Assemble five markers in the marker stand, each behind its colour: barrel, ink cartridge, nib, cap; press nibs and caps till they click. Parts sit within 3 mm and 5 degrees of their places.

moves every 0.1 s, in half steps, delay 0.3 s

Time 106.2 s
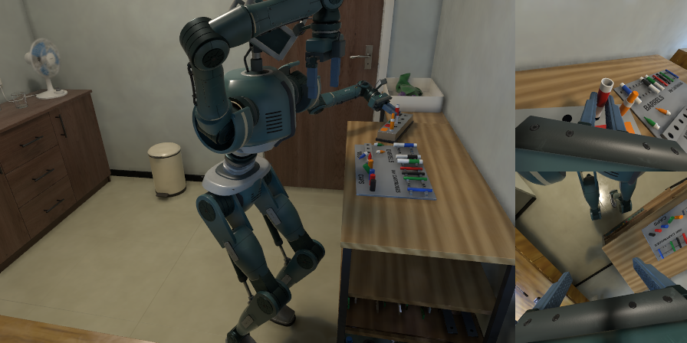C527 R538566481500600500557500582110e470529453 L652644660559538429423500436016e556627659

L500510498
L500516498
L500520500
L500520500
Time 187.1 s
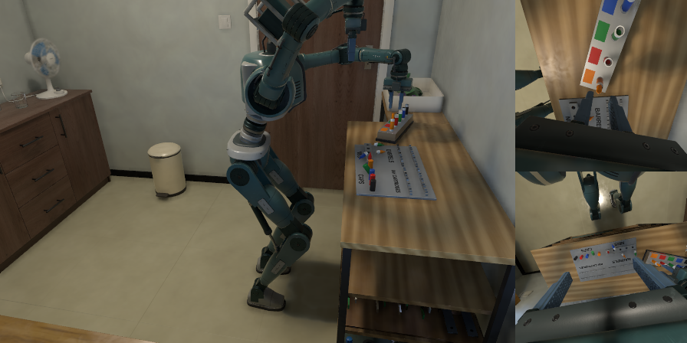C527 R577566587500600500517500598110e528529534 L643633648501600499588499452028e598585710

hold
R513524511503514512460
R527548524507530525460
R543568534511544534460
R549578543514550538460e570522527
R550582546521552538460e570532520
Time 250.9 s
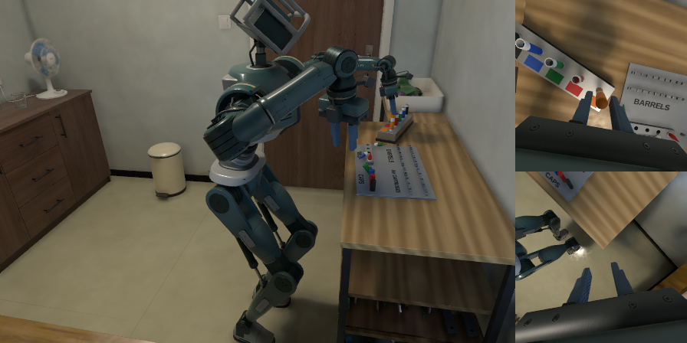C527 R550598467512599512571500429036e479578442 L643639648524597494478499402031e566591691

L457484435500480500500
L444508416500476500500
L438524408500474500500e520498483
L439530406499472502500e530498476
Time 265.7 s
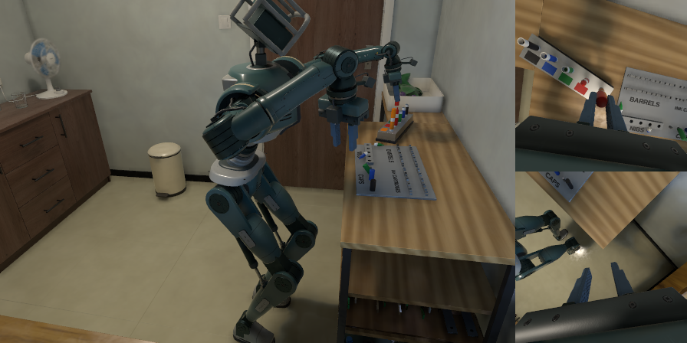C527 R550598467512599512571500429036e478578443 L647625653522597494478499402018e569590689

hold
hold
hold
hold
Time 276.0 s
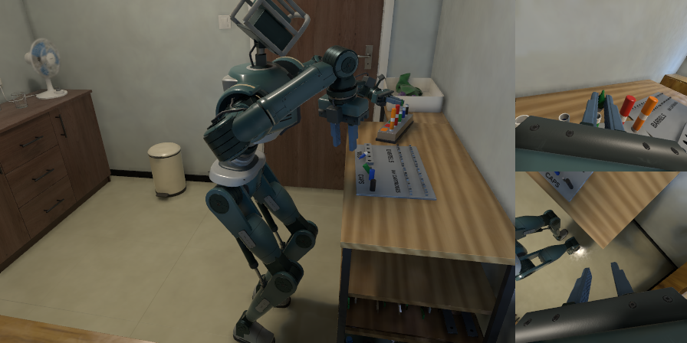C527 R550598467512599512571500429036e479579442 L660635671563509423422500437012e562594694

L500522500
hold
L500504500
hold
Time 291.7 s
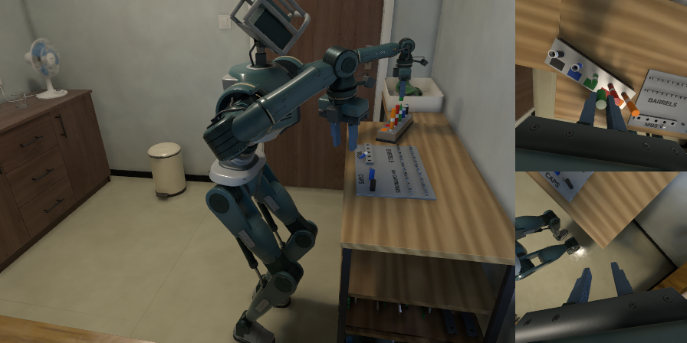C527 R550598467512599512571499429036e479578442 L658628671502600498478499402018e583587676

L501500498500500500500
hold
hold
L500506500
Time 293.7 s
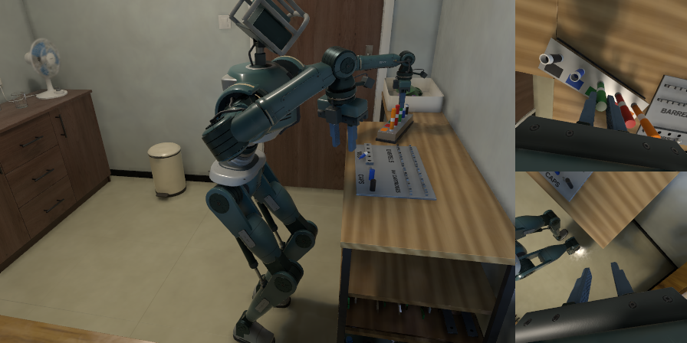C527 R550598467512599512571500429036e479578442 L659640672502600499478500402018e583591676

hold
hold
hold
L500506500
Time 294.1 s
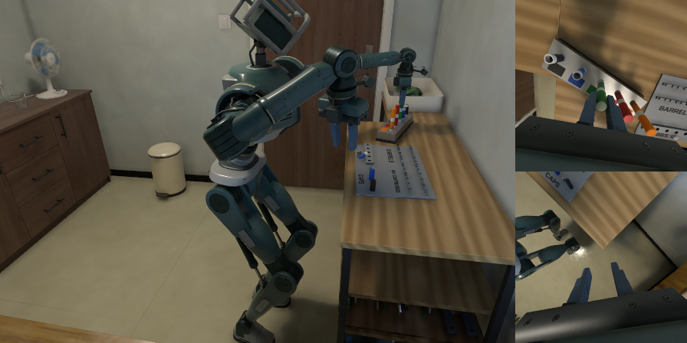C527 R550598467512599512571500429036e479578442 L659637672502600499478500402018e583590676

L500514500
L500516500
L500514500500500500513
L500510500
hold
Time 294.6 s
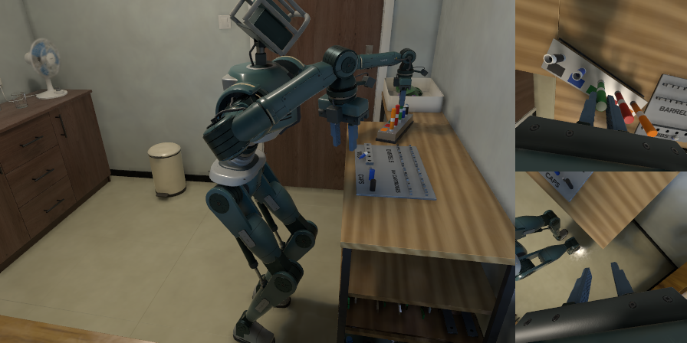C527 R550598467512599512571500429036e479578442 L659638672502600499478500402018e583590676

hold
L500494500
L500468500
L495440494
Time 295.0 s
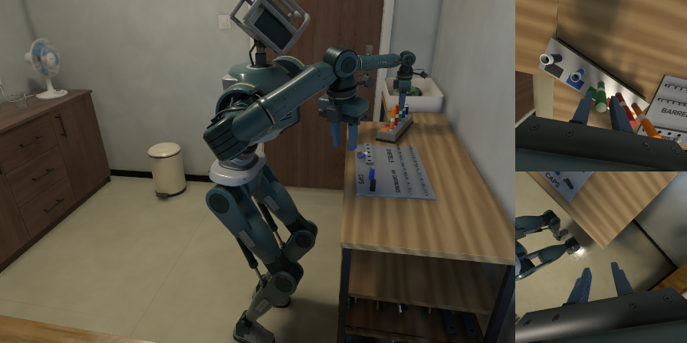C527 R550598467512599512571500429036e479578442 L659640672502600499478499402031e583591676

L471440464500508500500e481478521
L447458434500520500503e463484539
L436486424499546502500e465500538
L436508424501572504500e473510527
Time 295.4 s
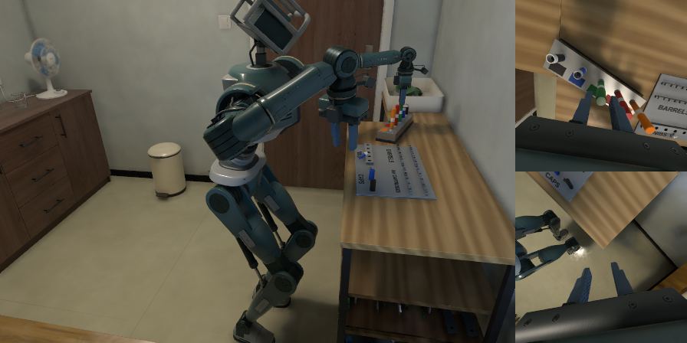C527 R550598467512599512571500429036e479578442 L658632671502600499477500403031e582588677

L439518425501586502500e479510521
L439520425499590502500e483506516
L437518424499588504500e488506511
L437518424501588502500e494504505
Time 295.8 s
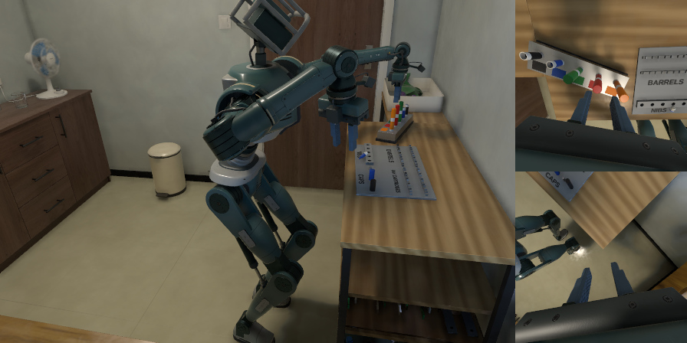C527 R550598467512599512571500429036e479578442 L645629655501600500441501419034e575588684

L439518425501588502500e498502501
L441518425499588502500
L441518425499588502500
L439518425502586501500
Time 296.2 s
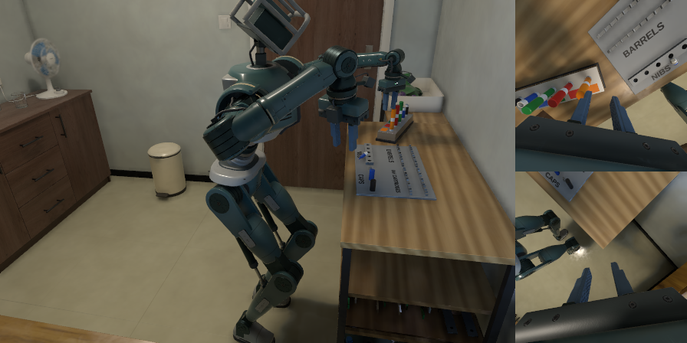C527 R550598467512599512571500429036e479578442 L632633639501600502404501472034e573589686

L441516425502586501500
L441516425500586500500
L441518425500586500500
L441520425500586500500e530502471
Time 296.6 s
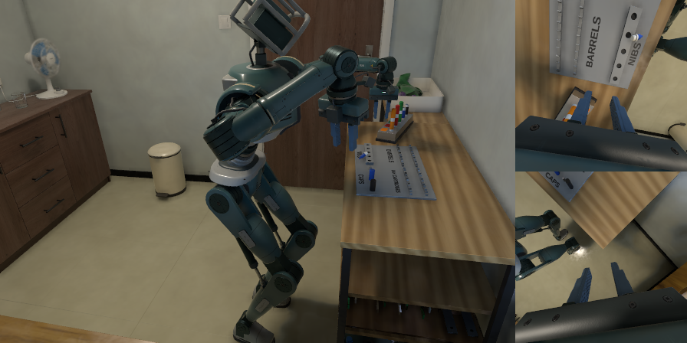C527 R550598467512599512571500429036e479578442 L619637623502600503407501536034e576590683

L445530429500582500500e531502468
L450540437498572499500
L469554459498546499500
L486558483500522500500
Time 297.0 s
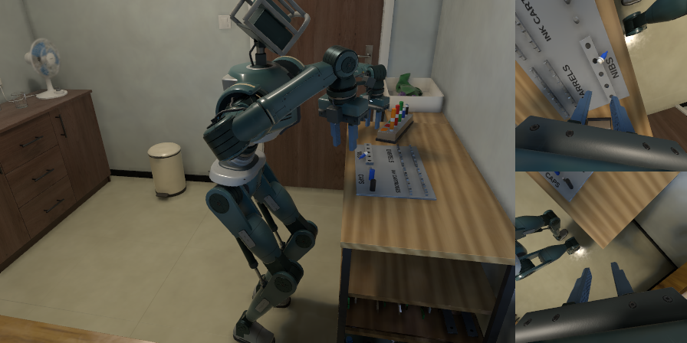C527 R550598467512599512571500429036e479578442 L606641607504600502448501585034e582591677

L495540496
hold
hold
L502498501
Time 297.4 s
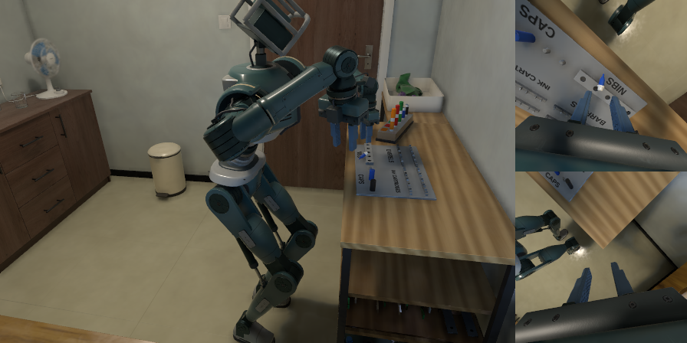C527 R550598467512599512571500429036e479578442 L600652599505600501476501597034e585595674

L502502501
L502520501
L502538501
L502542501
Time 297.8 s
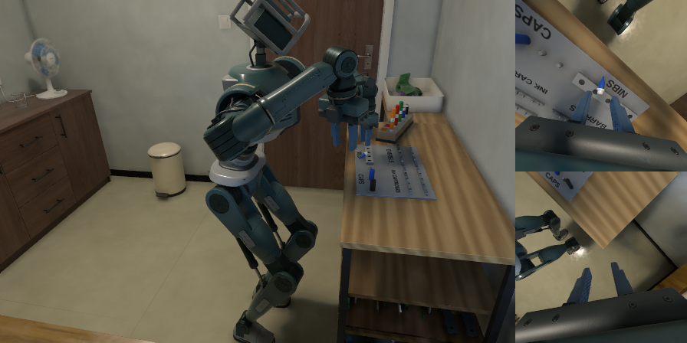C527 R550598467512599512571499429036e479578442 L600653599505600500475501597034e585595674

L502538501
L500536500
L500534500
L500520500
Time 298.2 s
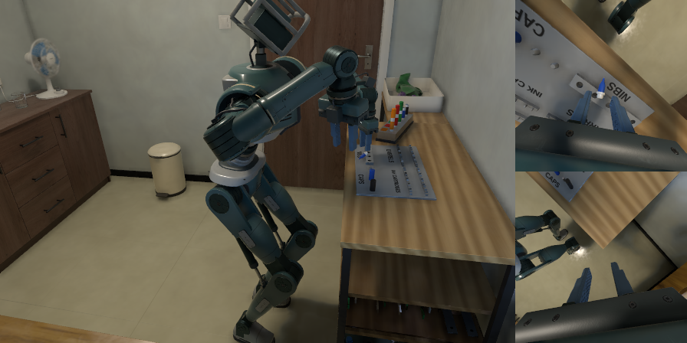C527 R550598467512599512571500429036e479578442 L600660599505600500475501597034e585598673

L500506500
hold
L500500500500500500466
hold
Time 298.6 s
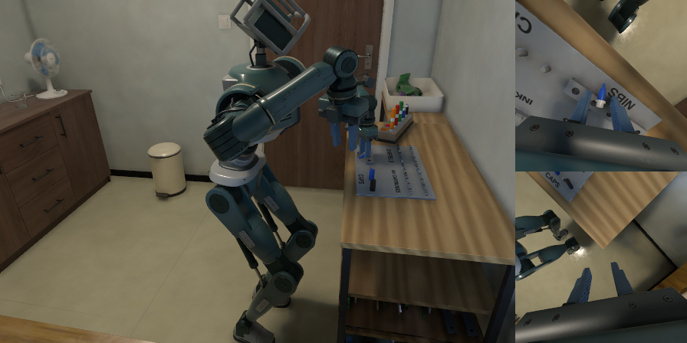C527 R550598467512599512571500429036e479578442 L600666599505600500475501597034e585600673

hold
hold
hold
hold
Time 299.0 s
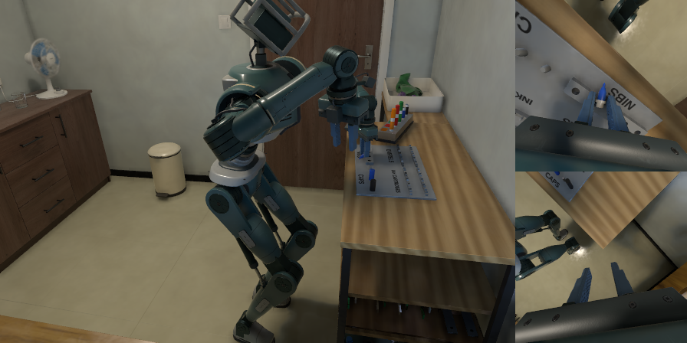C527 R550598467512599512571500429036e479578442 L600666599505600500475501597017e585600673

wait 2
L502474501499494502500
L506454500499486504500
L511464499498472508500
L513488498496460511500
L516500496494454513500
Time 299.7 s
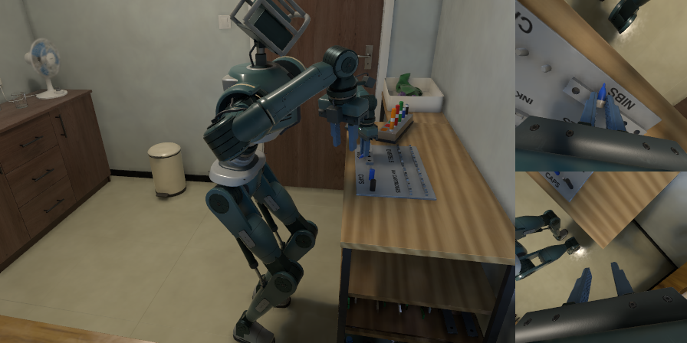C527 R550598467512599512571500429036e479578442 L600664599504600500474501596016e585599673

L516502496492452512500
L517502499493452510500
L518502497491454510500e493498508
L518500495489454509500e493496508
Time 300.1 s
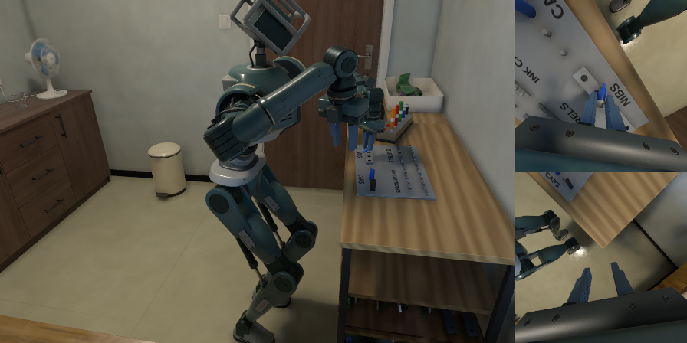C527 R550598467512599512571500429036e479578442 L603659599497600497449501586016e585598673

L518500495489452507500e493496508
L518500497489452507500e490500512
L518500497488454507500
L520500496486454504500
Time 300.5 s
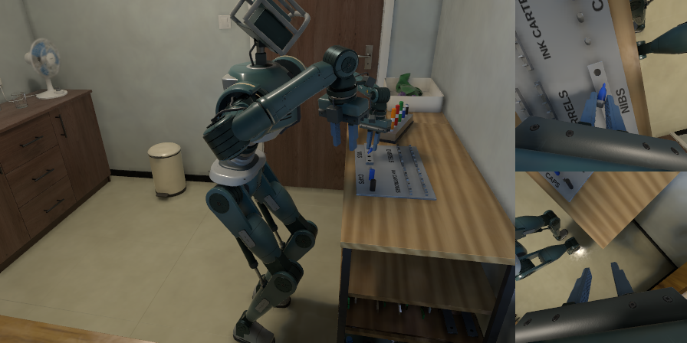C527 R550598467512599512571500429036e479578442 L607660598491599487419501559016e583598675

L521500494486452504500
L521500494487452502500
L522500496487454500500
L521500498485454500500
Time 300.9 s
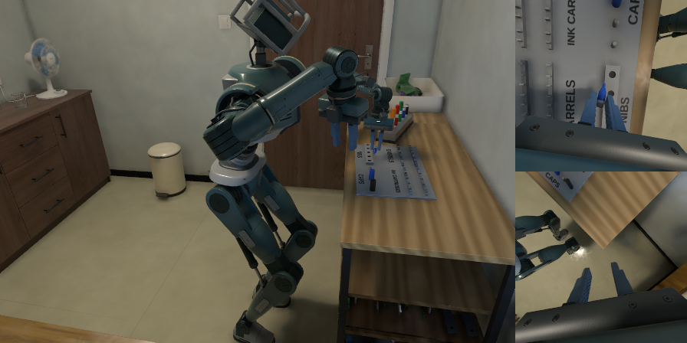C527 R550598467512599512571499429036e479578442 L612659597493596475404501527016e580599678

L524500497485454500500
L524500497486452498500
L522502496489456496500
L517518499490466497500
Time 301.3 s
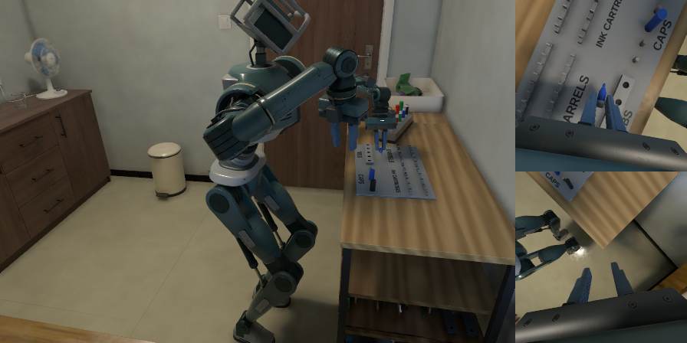C527 R550598467512599512571500429036e479578442 L616659596503593464400500492016e577599682

L511538499494480498500
L504540499496490499500
L500532500
L500518500
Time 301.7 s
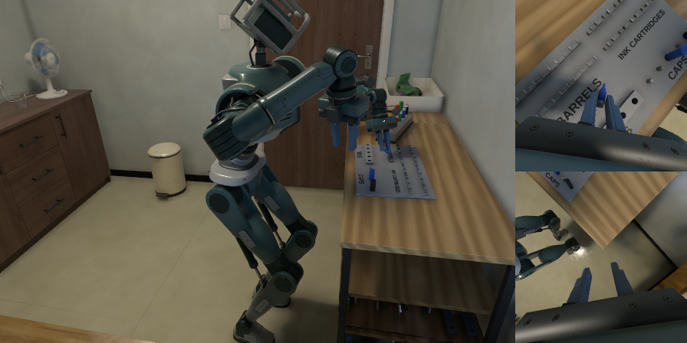C527 R550598467512599512571500429036e479578442 L620661595515590459406500466016e575600683

hold
hold
hold
L500498500502500501516
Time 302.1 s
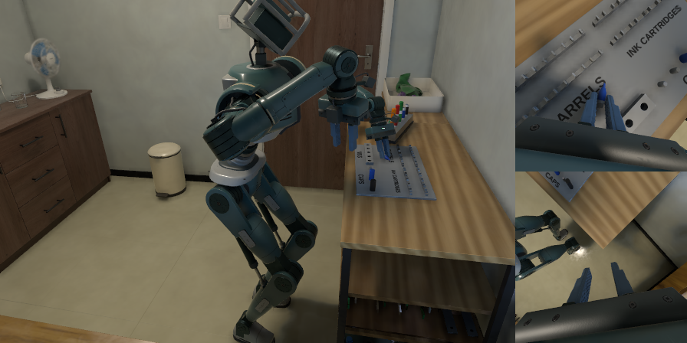C527 R550598467512599512571500429036e479578442 L621668595517589458408500462016e575602683

hold
hold
hold
hold
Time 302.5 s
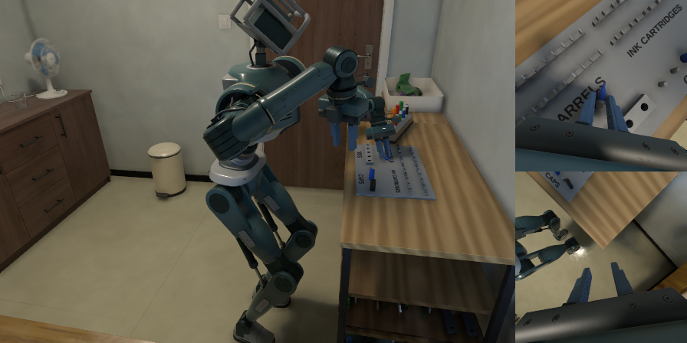C527 R550598467512599512571500429036e479578442 L621668595517590459408500462025e575602683

hold
L500488500510500503500
L501476498520500508500
L504480495537500516500e552490447
L504490495550500522500
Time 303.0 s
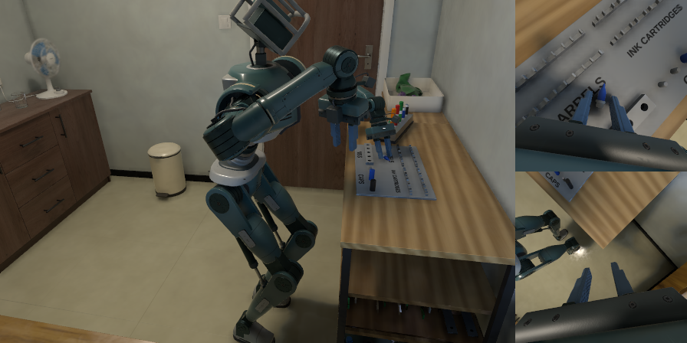C527 R550598467512599512571499429036e479578442 L621667596516591461408500462032e576602682

L502494494558500524500
L502494494556500523500
L501492496547500518500
L501494498536500513500
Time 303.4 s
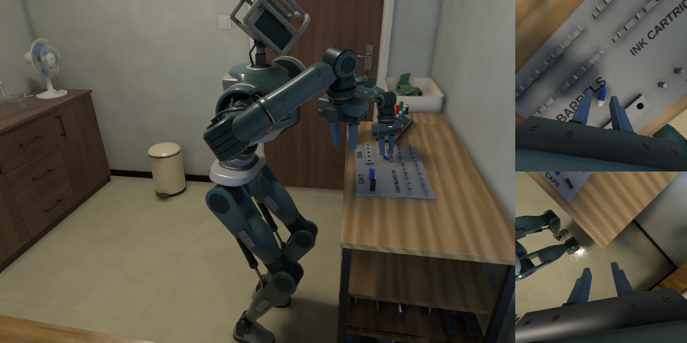C527 R550598467512599512571500429036e479578442 L621664595505599488408500462032e585600672

L500496500519500506500
hold
L500500500
L500500500500502500500
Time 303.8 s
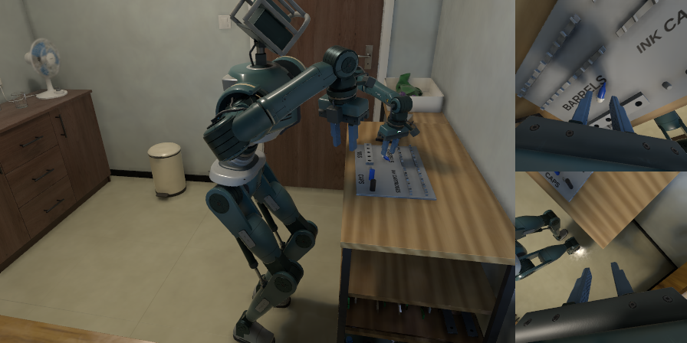C527 R550598467512599512571499429036e479578442 L622662594493598520408501462032e596599652

hold
hold
L501512498500504500500
L501526498500506500500
L501530498500506500500
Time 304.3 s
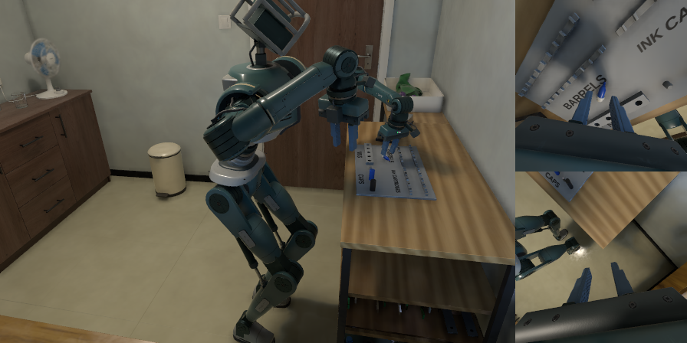C527 R550598467512599512571500429036e479578442 L622662594493598520407501462032e596599652

L500526500
L500514500
hold
hold
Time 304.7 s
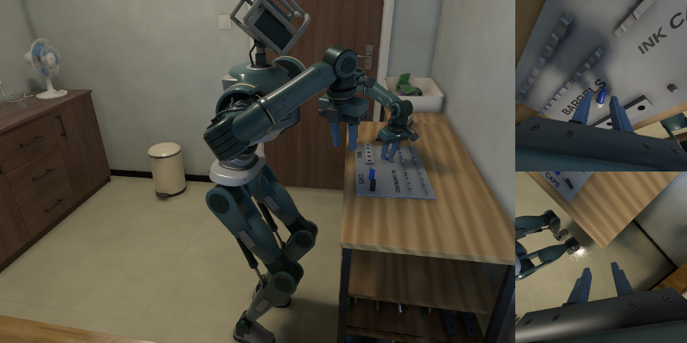C527 R550598467512599512571500429036e479578442 L622667593493598520406501466032e596602651

L500500500500500500468
hold
hold
hold
hold
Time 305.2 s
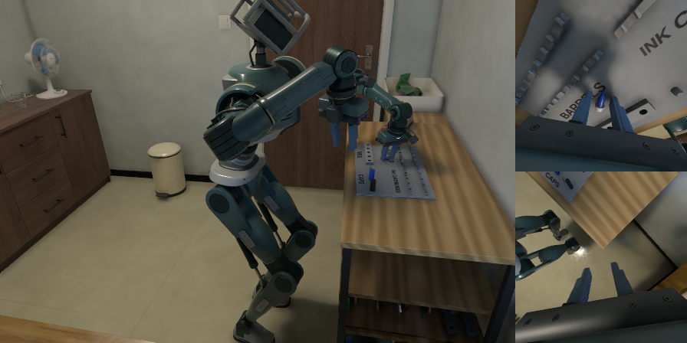C527 R550598467512599512571500429036e479578442 L622668593493598520406501466030e596602651

hold
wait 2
L500466500
L500430500
L500406500
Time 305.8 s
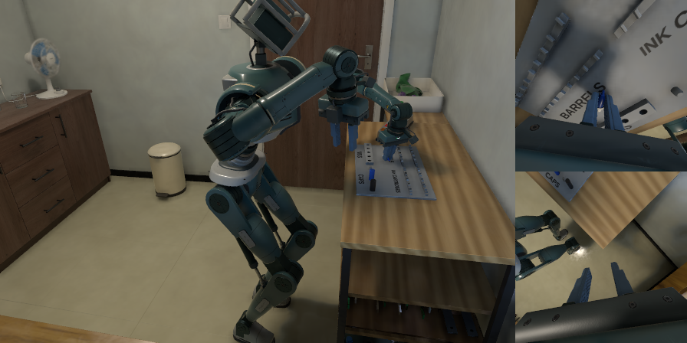C527 R550598467512599512571500429036e479578442 L622668593493598521406501466012e596602651

L500398500
Re498500499 L500392500e501448502
L500392500e501432498
L503394505498498499500e495420503
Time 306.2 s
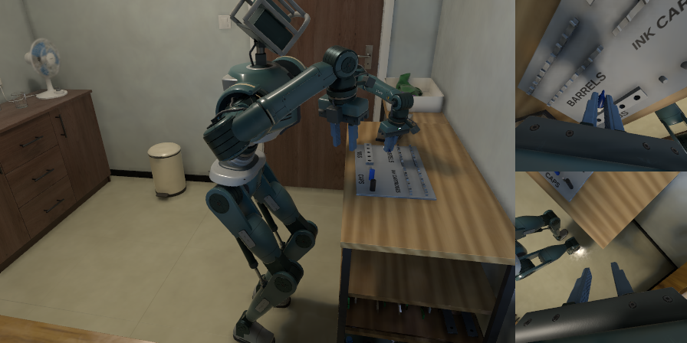C527 R550598467512599512571500429036e479578442 L622656594494598520406501466012e596597652

L508400515492496498500
L523428547476492490500
L539462577459486483500
L549490599450480478500
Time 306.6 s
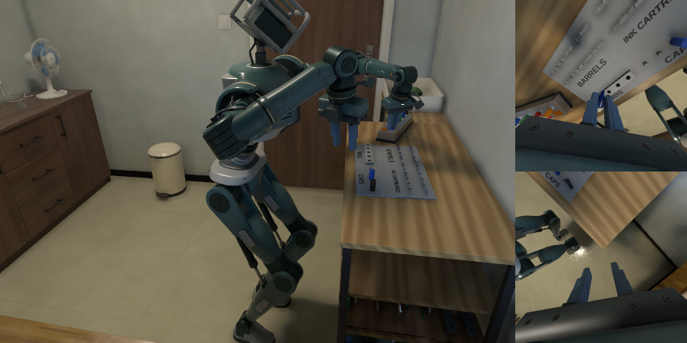C527 R550598467512599512571500429036e478578442 L622633594494598520406501466012e596583653

L554504604447478475500
L556506605448480471500
L556504605449480468500
L557502607450478466500
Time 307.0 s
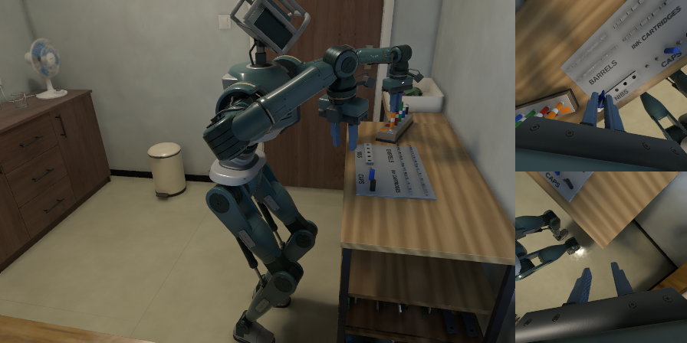C527 R550598467512599512571500429036e479578442 L631623611506599489411500454012e580585680

L556502609450478466500
L558500610452478464500
L558498610455478461500
L555496607460480460500e453506517
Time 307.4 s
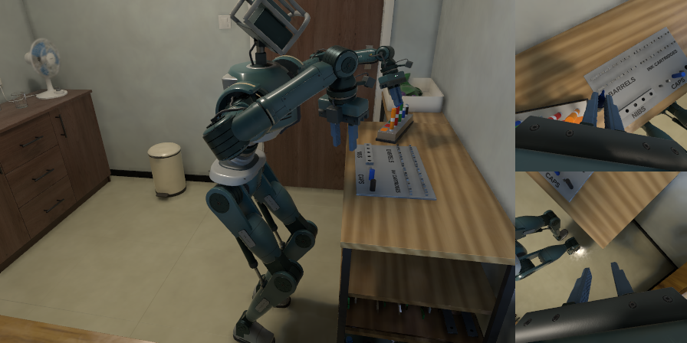C527 R550598467512599512571500429036e479578442 L641623631529586459418500443012e563589693

L552494604462480461500e472508508
Re502502499 L548496596465482464500e491510503
L542496588469482465500
L540496581473484466500
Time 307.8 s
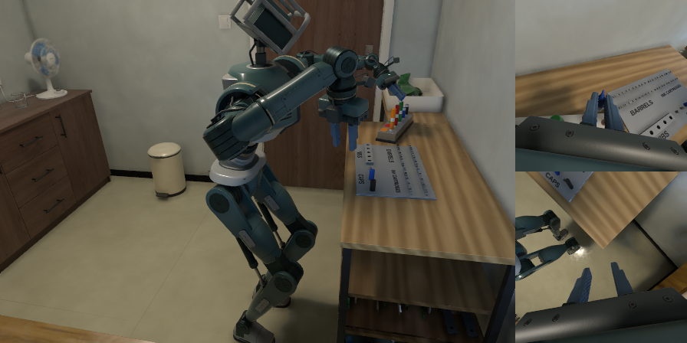C527 R550598467512599512571500429036e479578442 L654623654556557440428499431012e548590700

L535518571478486470500
L530540559481488473500
L519554541487492481500
L509556519495496490500
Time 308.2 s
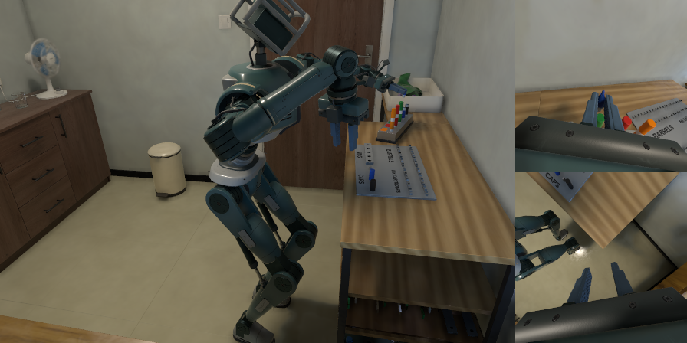C527 R550598467512599512571499429036e479579442 L663623675575526439437498422012e549592700

L503540503
hold
hold
hold
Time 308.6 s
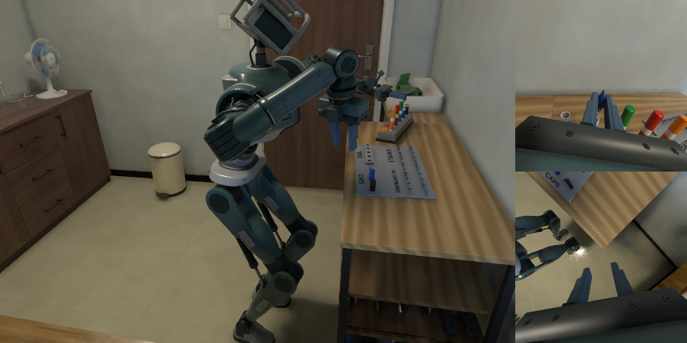C527 R550598467512599512571500429036e479579442 L668635684581509442441499419012e560595695

L500500500
L500500500
L500502500
L501508498
L500516500
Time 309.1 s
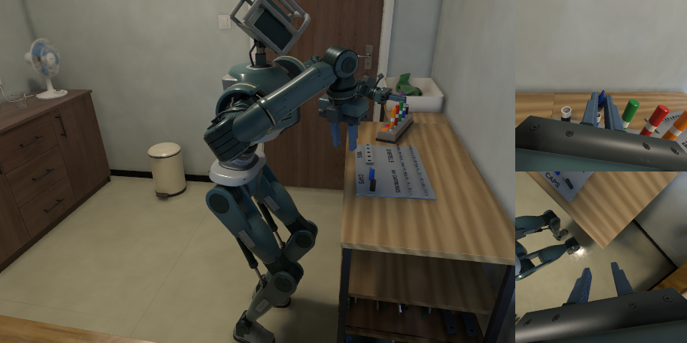C527 R550598467512599512571500429036e479579442 L668636684581509442442499419012e560595694

L500522500
L500520500
hold
L500502500
